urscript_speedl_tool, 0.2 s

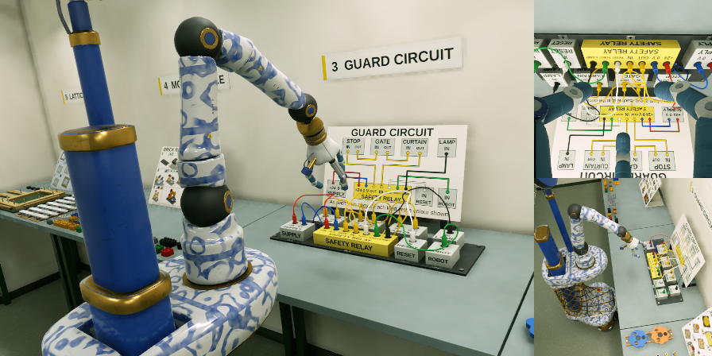R 157 322 1217, 31 87 37, -40 -24 88, 74, tips 0 -45 147, 40 23 147, -39 23 146. Base. Camera 1322, -3 24 97, 99 12 0

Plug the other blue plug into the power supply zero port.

halt
